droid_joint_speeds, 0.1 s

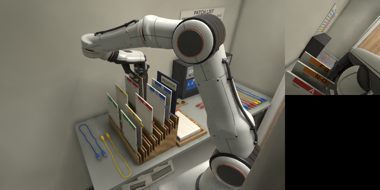R joints -27 21 86 -93 122 74, 604 46 329, 2 -34 -94, 8 -94 34, 0, tips 21 55 176, 33 76 178, 9 76 177, -14 60 80, -31 59 72. Torso joints 503. Base. Camera -100 373 705, 76 -37 -53, -44 -90 -1

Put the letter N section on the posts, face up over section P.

[0.37, -0.23, -0.40, 0.71, -0.10, -0.58, 1.00, 0.000, 0.000, 0.000, 0.000, 0.000, 0.000, 0.000, 0.000, 0.000, 0.000, 0.000, 0.000, 0.000, 0.000, 0.000, -0.001, 0.000, 0.000, 0.00]
